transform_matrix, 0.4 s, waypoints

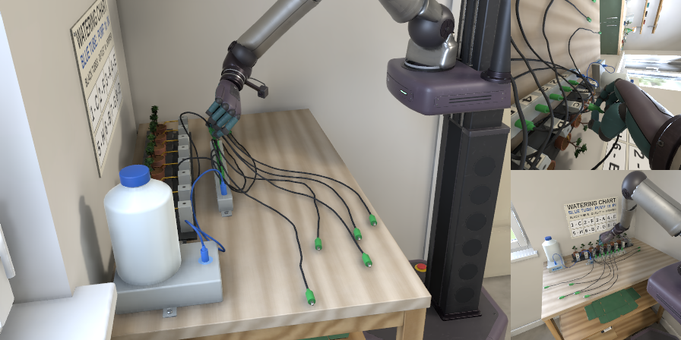R 663 144 999, 70 19 -69, -27 96 -1, 1, tips 18 35 106, 18 57 108, 7 45 62, -10 44 56, -22 42 51. Base. Camera 682 1354 1493, -9 -89 -44, -99 13 -5
matrix: -0.659 -0.266 0.703 0.663 -0.192 0.964 0.185 0.144 -0.727 -0.013 -0.687 0.999; gripper: 0.001; thumb: 0.018 0.035 0.106; index: 0.018 0.057 0.108; middle: 0.007 0.045 0.062; ring: -0.010 0.044 0.056; little: -0.022 0.042 0.051
base: 0.000 0.000 0.000

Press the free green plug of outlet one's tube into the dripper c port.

matrix: -0.580 -0.182 0.794 0.731 -0.106 0.983 0.148 0.194 -0.807 0.002 -0.590 0.984; gripper: 0.000; thumb: 0.020 0.051 0.097; index: 0.022 0.041 0.097; middle: 0.007 0.045 0.063; ring: -0.010 0.043 0.056; little: -0.021 0.042 0.051
